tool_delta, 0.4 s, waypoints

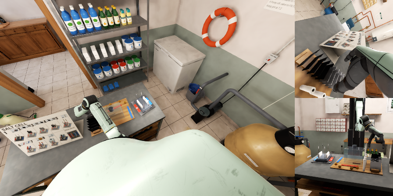R -509 754 374, -15 92 36, -92 0 -38, 64, tips 20 -1 149, 20 113 150, 8 52 90, -14 48 80. Base. Camera 940, 0 82 58, 100 0 0

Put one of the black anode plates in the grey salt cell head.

R510507531497498495501t500500500i499500500m500499500r500500499 B500500499
